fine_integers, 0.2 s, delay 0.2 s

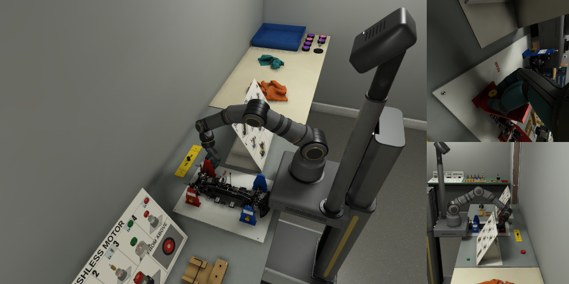R 496 63 48, 30 43 -85, -94 1 -33, 9, tips 12 25 104, 13 57 105, 5 37 56. Base. Camera 68 870 1066, 32 -66 -68, -92 -39 -6
49625,6330,4761,-18946,17663,1064,905,1238,2492,10406,1262,5663,10540,547,3652,5575,0,0,0

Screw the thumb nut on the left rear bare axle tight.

49316,6219,4838,-18517,16487,-714,0,1381,4211,9867,1518,3865,9987,552,3617,5660,-11,20,3
